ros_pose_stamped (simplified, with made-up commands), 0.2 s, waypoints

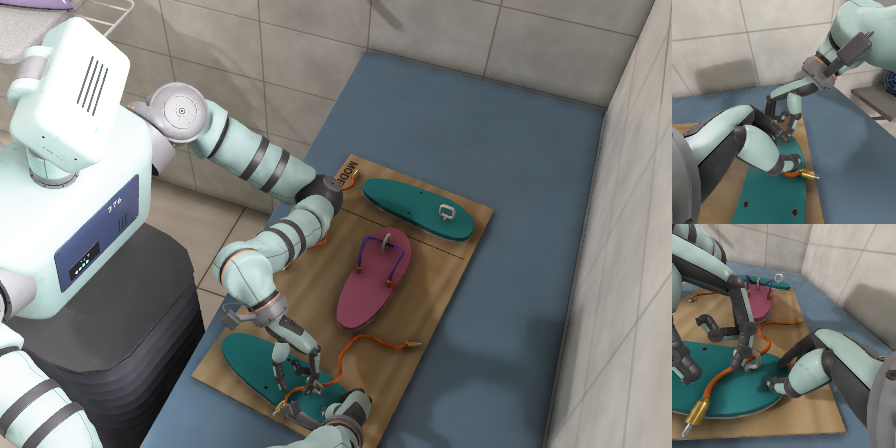R 564 5 838, -50 21 -84, 38 92 0, 10, tips 13 24 104, 13 55 105, 5 37 62. L 502 -17 876, 24 -58 -78, -92 -38 0, 11, tips 12 -23 104, 13 -56 105, 6 -36 62. Base. Camera 768 -414 1874, -29 56 -78, 87 49 3
right_pose: {position: {x: 0.5637, y: 0.0050, z: 0.8378}, orientation: {x: -0.188, y: -0.940, z: -0.054, w: 0.279}}
right_gripper: {position: 0.0097}
right_thumb: {thumb_x: 0.0131, thumb_y: 0.0237, thumb_z: 0.1045}
right_index: {index_x: 0.0128, index_y: 0.0553, index_z: 0.1050}
right_middle: {middle_x: 0.0055, middle_y: 0.0366, middle_z: 0.0622}
left_pose: {position: {x: 0.5023, y: -0.0175, z: 0.8761}, orientation: {x: 0.784, y: -0.524, z: 0.277, w: 0.183}}
left_gripper: {position: 0.0111}
left_thumb: {thumb_x: 0.0124, thumb_y: -0.0226, thumb_z: 0.1040}
left_index: {index_x: 0.0126, index_y: -0.0562, index_z: 0.1049}
left_middle: {middle_x: 0.0056, middle_y: -0.0364, middle_z: 0.0624}
base: {forward: 0.0000, left: 0.0000, turn_left: 0.000}

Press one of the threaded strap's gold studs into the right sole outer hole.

right_pose: {position: {x: 0.5629, y: 0.0060, z: 0.8335}, orientation: {x: -0.188, y: -0.940, z: -0.055, w: 0.278}}
right_gripper: {position: 0.0111}
right_thumb: {thumb_x: 0.0082, thumb_y: 0.0220, thumb_z: 0.1043}
right_index: {index_x: 0.0127, index_y: 0.0555, index_z: 0.1050}
right_middle: {middle_x: 0.0054, middle_y: 0.0367, middle_z: 0.0623}
left_pose: {position: {x: 0.4979, y: -0.0165, z: 0.8627}, orientation: {x: 0.704, y: -0.627, z: 0.246, w: 0.222}}
left_gripper: {position: 0.0118}
left_thumb: {thumb_x: 0.0123, thumb_y: -0.0218, thumb_z: 0.1038}
left_index: {index_x: 0.0124, index_y: -0.0571, index_z: 0.1053}
left_middle: {middle_x: 0.0056, middle_y: -0.0365, middle_z: 0.0625}
